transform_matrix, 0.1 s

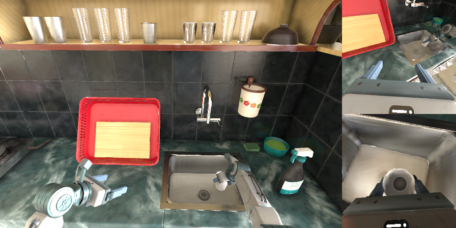R 828 -253 138, 50 18 -85, 34 -94 0, 70. L 573 226 392, 71 -40 -57, -50 -87 0, 92. Head 2 29. Camera 146 3 924, 87 3 -49, 3 -100 0
right matrix: 0.797 0.344 0.497 0.828 0.293 -0.939 0.180 -0.253 0.528 0.002 -0.849 0.138; gripper: 0.070
left matrix: 0.497 -0.497 0.711 0.573 -0.288 -0.868 -0.405 0.226 0.819 -0.004 -0.574 0.392; gripper: 0.092
head: 0.032 0.505

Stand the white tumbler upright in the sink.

right matrix: 0.797 0.344 0.497 0.828 0.292 -0.939 0.181 -0.253 0.529 0.001 -0.849 0.111; gripper: 0.067
left matrix: 0.496 -0.497 0.712 0.573 -0.289 -0.868 -0.404 0.226 0.818 -0.005 -0.575 0.366
